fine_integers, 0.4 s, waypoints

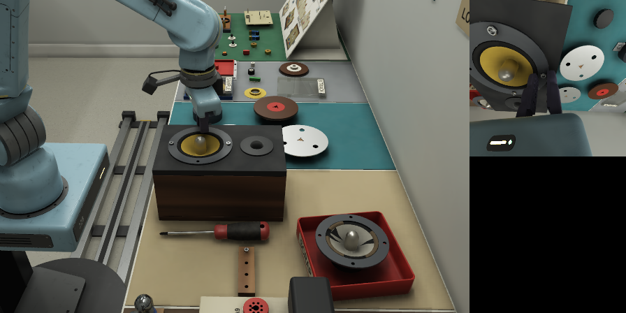R 472 -21 144, 1 0 -100, -34 94 0, 15. Base. Camera 570 -805 641, -3 80 -60, 100 4 -1
47173,-2130,14355,-5359,30881,48,1547,0,0,0

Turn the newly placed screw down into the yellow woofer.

46778,-2507,14304,-17516,26022,96,1547,1,18,0
